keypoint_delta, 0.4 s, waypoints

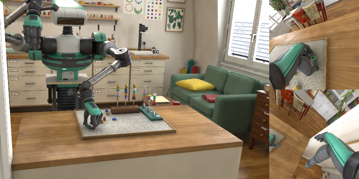R -437 139 1275, 0 100 0, 30 0 -95, 96, tips 15 -12 123, 21 106 124, 4 106 125, -13 107 122, -28 104 102. L -200 553 1303, -12 98 -12, -73 0 69, 6, tips 18 -31 106, 18 -61 108, 7 -43 70, -10 -41 62, -21 -40 56. Base. Camera 563, 1 25 97, 100 -5 0

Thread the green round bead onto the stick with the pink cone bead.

R500500500500500500500500500 L513444512504500500492500506t500498499i501504499m500500496r500500497l500500497
